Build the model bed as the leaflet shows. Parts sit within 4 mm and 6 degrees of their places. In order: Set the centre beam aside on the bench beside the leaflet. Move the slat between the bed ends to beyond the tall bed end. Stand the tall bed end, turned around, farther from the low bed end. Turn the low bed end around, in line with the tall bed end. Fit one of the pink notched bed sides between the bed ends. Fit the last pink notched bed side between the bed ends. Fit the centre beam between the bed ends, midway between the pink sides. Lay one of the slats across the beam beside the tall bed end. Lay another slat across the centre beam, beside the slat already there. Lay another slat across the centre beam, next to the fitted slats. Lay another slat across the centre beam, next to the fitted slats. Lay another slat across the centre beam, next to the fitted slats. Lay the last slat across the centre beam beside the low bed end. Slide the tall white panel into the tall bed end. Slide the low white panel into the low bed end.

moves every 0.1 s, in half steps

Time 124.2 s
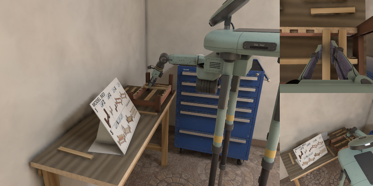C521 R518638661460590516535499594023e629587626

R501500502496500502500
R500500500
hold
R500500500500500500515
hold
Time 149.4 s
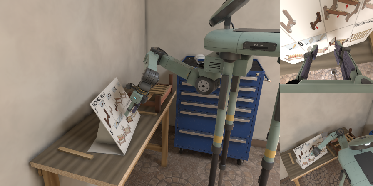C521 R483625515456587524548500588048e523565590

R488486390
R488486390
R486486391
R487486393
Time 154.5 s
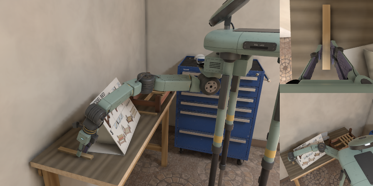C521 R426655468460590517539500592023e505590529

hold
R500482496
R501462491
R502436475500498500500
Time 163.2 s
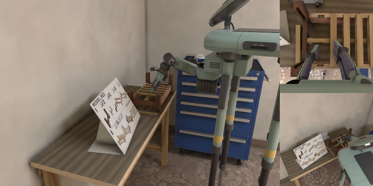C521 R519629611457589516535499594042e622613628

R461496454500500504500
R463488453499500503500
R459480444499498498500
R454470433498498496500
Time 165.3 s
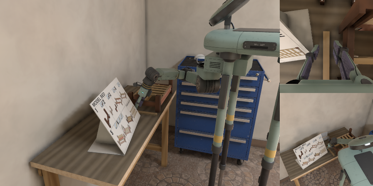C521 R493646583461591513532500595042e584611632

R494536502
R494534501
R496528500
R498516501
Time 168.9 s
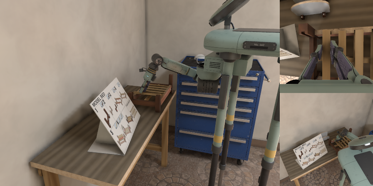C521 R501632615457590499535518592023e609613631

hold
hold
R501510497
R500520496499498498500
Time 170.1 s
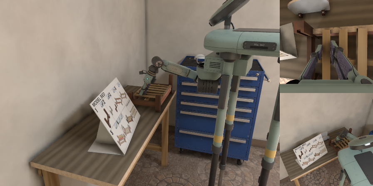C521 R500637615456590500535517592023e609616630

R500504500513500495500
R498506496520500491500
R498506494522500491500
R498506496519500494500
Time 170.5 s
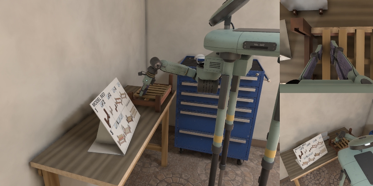C521 R500638614461591512535503594023e607611632

hold
hold
hold
R500502500500500500515
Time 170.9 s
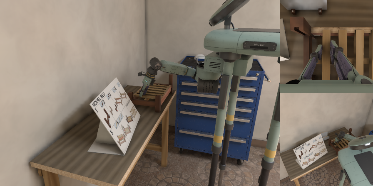C521 R500638614461591514535500594023e606609632

hold
hold
hold
hold
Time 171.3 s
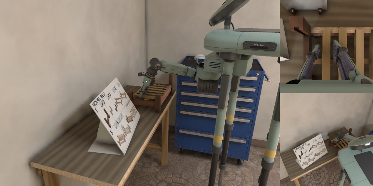C521 R500638614461591514535500594038e606610632

hold
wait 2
R504482498
R505462496e490484502
R499448492500496500500
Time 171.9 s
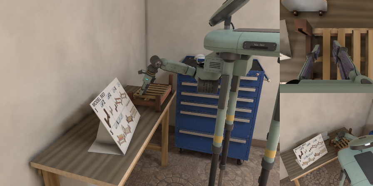C521 R501633613461591514535500594038e605608632

R486448487502492504500
R465442478503486507500
R443438468503480512500
R431436464504476516500
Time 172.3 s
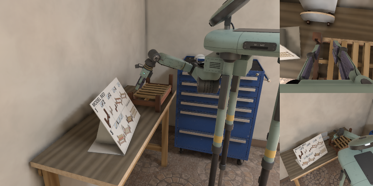C521 R492620608454588511524500597038e598602633

R423438461503474518500
R420440465503474516500
R416442466503474516500
R417442468501474517500
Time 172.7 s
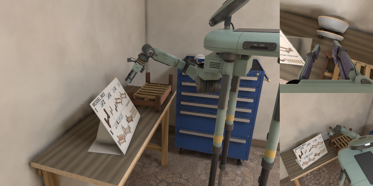C521 R475608601443582503505500600038e585598633

R415442469501472517500
R412444468498472516500
R415448464498474516500
R420452454498474516500
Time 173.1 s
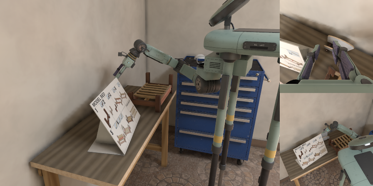C521 R457597594436576490486500599038e571595631

R425456441497474514500e428498478
R436468425497476514500
R444480413497476514500
R452484412497476514500
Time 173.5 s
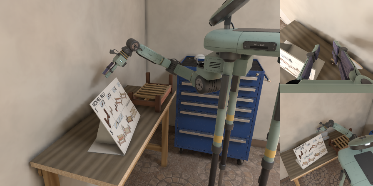C521 R444590577432569477468500595038e557594626

R455486419495478513500
R464486441495484509500
R472484460498492505500
R485488480
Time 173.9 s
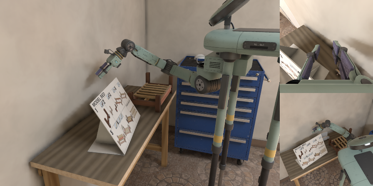C521 R438588567431566469459500591038e549594622

R495496493499500503500
R501500502
hold
hold
hold
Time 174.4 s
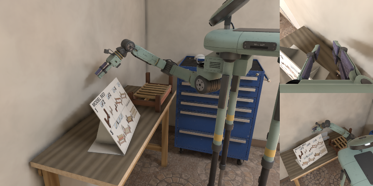C521 R437587566430565468459500591038e548594621

B501498500
B502494500
B503487500
B504480500
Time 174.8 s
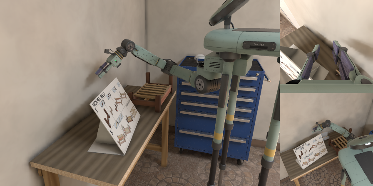C521 R437587567430565469459500591038e549594624

B506473500
B507467500
B508463500
B509460500
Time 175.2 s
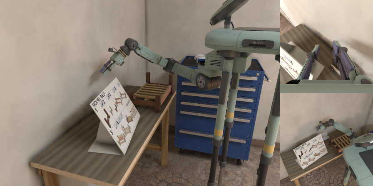C521 R443587581430565469459500591038e554594636

B509459500
B509459500
B509459500
B509459500
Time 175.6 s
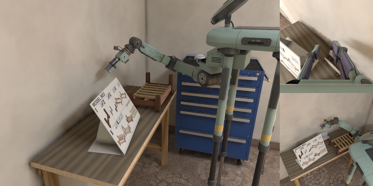C521 R449587597430565469459500591038e560594652

B509462500
B508467500
B506472500
B505479500
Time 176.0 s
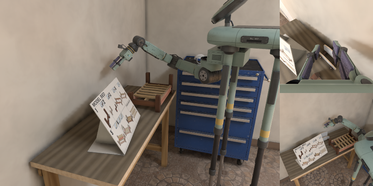C521 R454587611430565468459500591038e565594666

B503485500
B502492500
hold
hold
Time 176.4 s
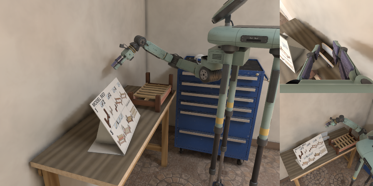C521 R456587615430565468459500591038e567594670

hold
hold
hold
R496490500501496497495
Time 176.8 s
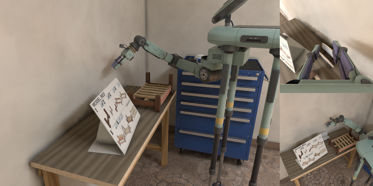C521 R456587615430565469459500591038e567594670

R488482498503490497500
R481490497502480495500
R473508498503472492500
R464524502504468494500
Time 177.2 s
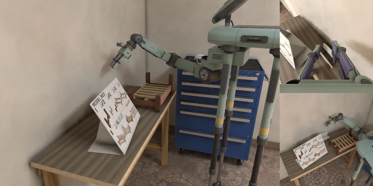C521 R452586615438568461447500585033e561592667

R461530501503468497500
R472534495503470497500
R486534488503470497500
R492542491502470499500
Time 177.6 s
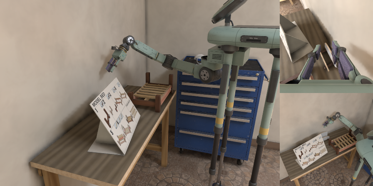C521 R446591614448570451431500573033e554594661

R489554500501468502500
R480566515497466503500
R473574524495464504500
R471578530493464503500
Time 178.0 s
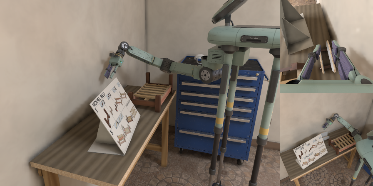C521 R442605616463569438414500551033e548600656

R472574527493468505500
R477566518495478504500
R486548508497486503500
R493526503
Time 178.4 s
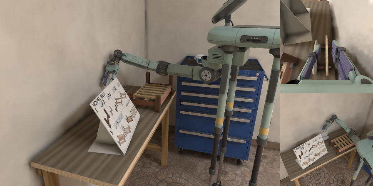C521 R438619620473565429406500535033e541602647

hold
hold
hold
R498516494
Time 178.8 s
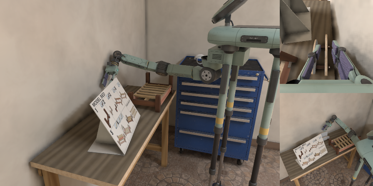C521 R438620620473565429406499535033e540602647

R495532489
R495544487
R494546485499502498500
R496544484
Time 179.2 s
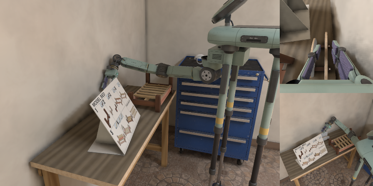C521 R436628617473565429406500535033e540606646

R496540484
R495534489
R495530489
R498518494
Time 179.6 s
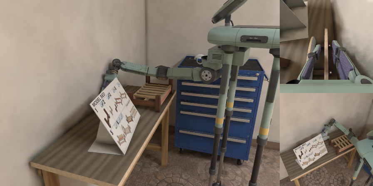C521 R436635615473565429406500535033e540610645

hold
R500500500
R500500500500500500467
hold
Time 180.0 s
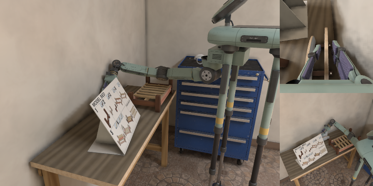C521 R435636614473565429406500535033e540611645

hold
hold
hold
hold
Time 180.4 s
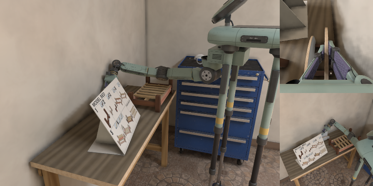C521 R435636614473565429406500535009e540611645

hold
hold
hold
hold
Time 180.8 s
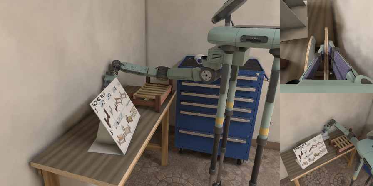C521 R435636614473565429406500535008e540611645

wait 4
R500502500
hold
hold
R499484498
R500466500
R502446499
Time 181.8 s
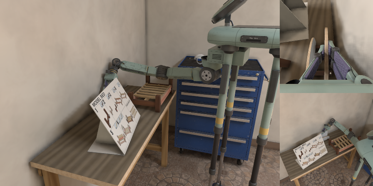C521 R435632614473565429407500535008e540609645

R507436501
R516420506
R528406514
R539402520503498501500
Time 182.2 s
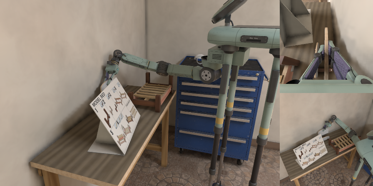C521 R440615616473565429407500536008e541602648

R550404525
R560414529
R566418533500500500500
R571424535e541486541
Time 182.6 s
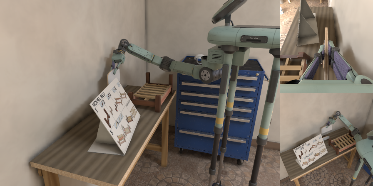C521 R452597622473566430407499535008e549596657

R577426537502500499500e545486540
R580432540
R583436541
R583442543500500500500
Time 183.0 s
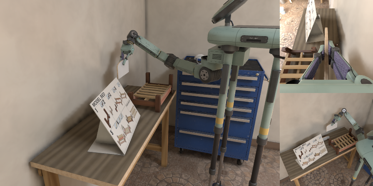C521 R469583631472567431407499536008e559593665

R584442545502500499500
R584446545502502499500
R587446546e569472534
R588452548500502500500e583458537
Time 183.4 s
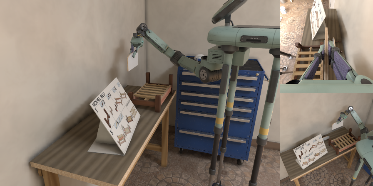C521 R487571640471568432407498538008e571589672

R588450549503502501500e587454531
R589452551503502501500e586456524
R586456550500504500500e584460519
R588458554500506500500e582466515
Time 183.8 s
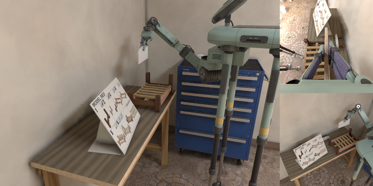C521 R503563649469568434408497540008e590580678

R586458555501506502500e582464509
R586458559503508501500
R583458563503512501500
R576460566502516504500
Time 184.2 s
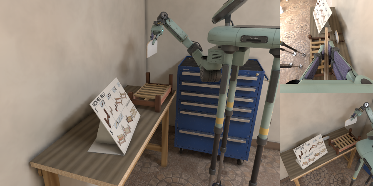C521 R521554661464569437411495546008e606574679

R562466565500522504500
R541474561500526504500
R517482551501528506500
R491494541503532507500
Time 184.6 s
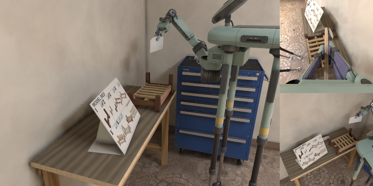C521 R530548675449567446423491563008e616573679

R472502531503536507500
R460510519503538507500
R458516509504536509500
R471520493508534508500
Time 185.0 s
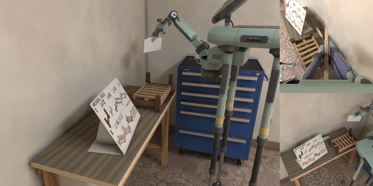C521 R522551678433565464442485580008e623574679

R490522481509534507500
R511530474510534504500
R527542476509536501500e576516485
R531550485508536499500
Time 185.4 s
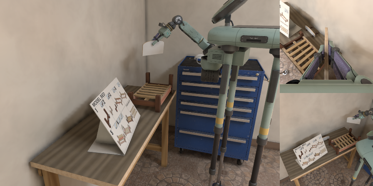C521 R525558673425565487465478591008e636577677

R527554493506536499500
R524556501504536500500
R522558506503538501500
R519558509503538501500
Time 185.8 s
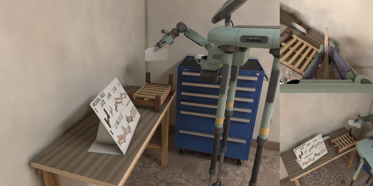C521 R529569673424565507488475596008e651579672

R518560512502538499500
R516560513502538499500
R517564515502538499500
R515568515503536501500
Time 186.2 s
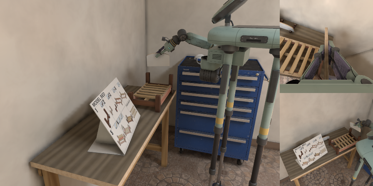C521 R533583677430565531518473595008e659576667

R513568514503534501500
R509560511502526499500
R507546506500516500500
R503528503
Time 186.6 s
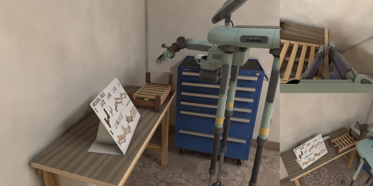C521 R534594679436564542532472591008e661575665

hold
hold
hold
R499506498
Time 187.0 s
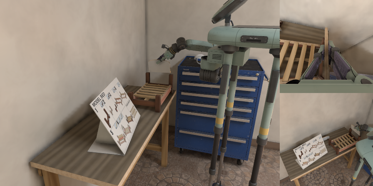C521 R534595679436564543533472590008e661576665

R499512498501502497500
R497514499
R497510499
R498506501
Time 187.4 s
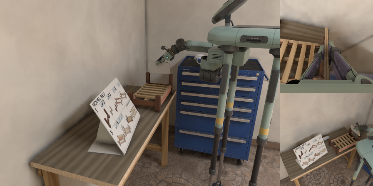C521 R534598678437564544533472590008e660576666

R496502502
R498502501501500502500
R502502499502500504500
R504502498500500504500
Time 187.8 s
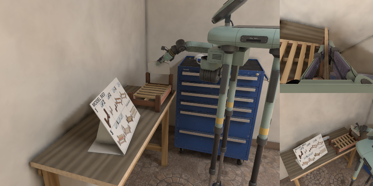C521 R534599679436563544534472590008e661577666

R503500501493500505500
R505500511483500507500
R509502520472500512500
R512508528469500513500
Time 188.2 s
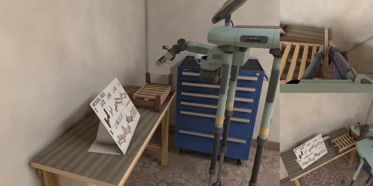C521 R535599680433564537535483592008e663582665

R512518528468500511500
R505534517481500506500
R502548506493500503500
R500556500
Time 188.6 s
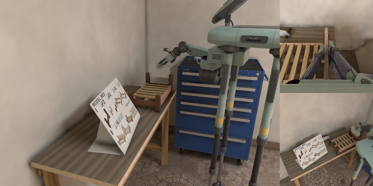C521 R536607684429565527535500594008e666593665

R502558499
R500554500
R500548500
R502536499
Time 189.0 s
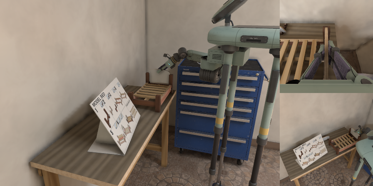C521 R536618684429565527535500594008e667599664

R501524497
R500512500
R500504500
hold
